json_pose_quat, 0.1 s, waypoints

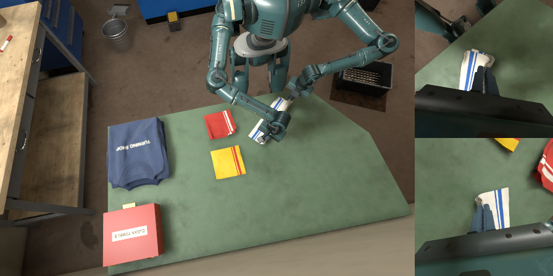R 516 -130 872, -10 -10 -99, -71 -69 14, 2. L 328 59 875, -10 -10 -99, 71 69 -14, 5. Base. Camera 875 -401 1843, -39 -1 -92, 17 98 -8
{"right": {"position": [0.516, -0.130, 0.872], "rotation": [0.065, 0.919, -0.388, -0.027], "gripper": 0.002}, "left": {"position": [0.328, 0.059, 0.875], "rotation": [0.028, -0.388, -0.919, 0.064], "gripper": 0.005}, "base": [0.000, 0.000, 0.000]}

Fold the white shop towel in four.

{"right": {"position": [0.545, -0.100, 0.837], "rotation": [0.052, 0.919, -0.392, -0.017], "gripper": 0.000}, "left": {"position": [0.358, 0.087, 0.840], "rotation": [0.016, -0.388, -0.921, 0.038], "gripper": 0.007}, "base": [0.000, 0.001, 0.000]}
